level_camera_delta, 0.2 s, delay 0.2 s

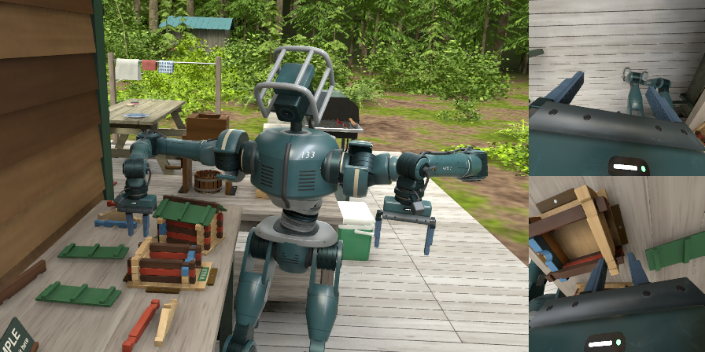R -374 591 1313, 0 100 1, -100 0 10, 37. L 364 485 1047, 0 100 0, -96 0 28, 110. Base. Camera 722, 1 29 96, 100 -4 0

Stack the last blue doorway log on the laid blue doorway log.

R444508596507551498500 L500500500 B500500500
